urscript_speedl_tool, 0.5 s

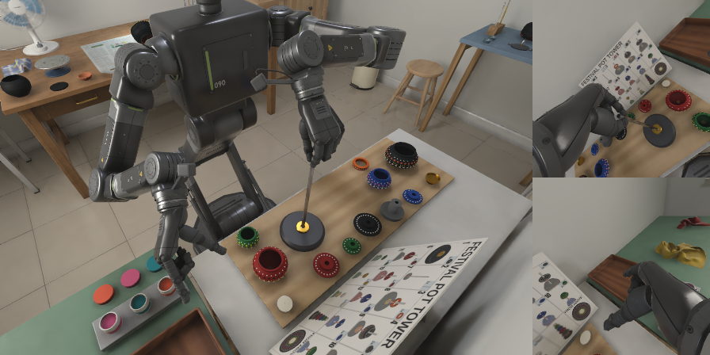R -126 522 237, 64 67 -38, -51 0 -86, 68, tips 15 -9 124, 15 103 125, 6 44 74, -10 40 66, -21 39 59. L 100 429 457, 0 100 0, -45 0 89, 0, tips 13 -38 123, 17 -56 126, 7 -45 69, -10 -41 62, -22 -41 56. Base. Camera 1515, 0 73 68, 100 1 0

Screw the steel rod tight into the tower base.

speedl(in_tool([0.000, -0.001, -0.002, 0.00, 0.00, 0.00]), a=5) # right
rq_move(75) # right
set_thumb([0.000, 0.000, 0.000]) # right
set_index([0.000, 0.000, 0.000]) # right
set_middle([0.000, 0.000, 0.000]) # right
set_ring([0.000, 0.000, 0.000]) # right
set_little([0.000, 0.000, 0.000]) # right
speedl(in_tool([0.000, 0.002, -0.001, 0.00, 0.00, 0.00]), a=5) # left
rq_move(255) # left
set_thumb([0.004, 0.005, 0.005]) # left
set_index([0.003, -0.005, 0.004]) # left
set_middle([0.000, 0.000, 0.000]) # left
set_ring([0.000, 0.000, 0.000]) # left
set_little([0.000, 0.000, 0.000]) # left
set_base([0.000, 0.000, 0.000])
